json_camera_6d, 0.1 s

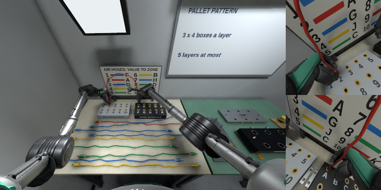R -34 45 762, -19 76 62, -8 -64 76, 19, tips 15 30 124, 24 64 125, 7 64 125, -10 40 66, -21 39 59. L -270 47 757, 19 76 62, -8 65 -76, 18, tips 15 -30 124, 23 -63 125, 6 -64 125, -10 -40 66, -21 -39 60. Base. Head 0 40. Camera 616, 0 -76 -65
{"right": {"position": [-0.034, 0.045, 0.762], "rotation": [-0.979, -0.090, -0.183, -0.084, -0.643, 0.762], "gripper": 0.019, "thumb": [0.015, 0.030, 0.124], "index": [0.024, 0.064, 0.125], "middle": [0.007, 0.064, 0.125], "ring": [-0.010, 0.040, 0.066], "little": [-0.021, 0.039, 0.059]}, "left": {"position": [-0.270, 0.047, 0.757], "rotation": [0.978, -0.096, -0.184, -0.079, 0.646, -0.759], "gripper": 0.018, "thumb": [0.015, -0.030, 0.124], "index": [0.023, -0.063, 0.125], "middle": [0.006, -0.064, 0.125], "ring": [-0.010, -0.040, 0.066], "little": [-0.021, -0.039, 0.060]}, "base": [0.000, 0.000, 0.000], "head": [0.001, 0.699]}

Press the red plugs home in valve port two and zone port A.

{"right": {"position": [-0.034, 0.045, 0.762], "rotation": [-0.979, -0.090, -0.183, -0.084, -0.643, 0.762], "gripper": 0.019, "thumb": [0.015, 0.030, 0.124], "index": [0.024, 0.063, 0.125], "middle": [0.007, 0.064, 0.125], "ring": [-0.010, 0.040, 0.065], "little": [-0.021, 0.040, 0.060]}, "left": {"position": [-0.270, 0.045, 0.757], "rotation": [0.978, -0.096, -0.184, -0.079, 0.646, -0.759], "gripper": 0.018, "thumb": [0.015, -0.030, 0.124], "index": [0.023, -0.063, 0.125], "middle": [0.006, -0.064, 0.125], "ring": [-0.010, -0.040, 0.066], "little": [-0.021, -0.039, 0.060]}, "base": [0.000, 0.000, 0.001], "head": [0.001, 0.699]}
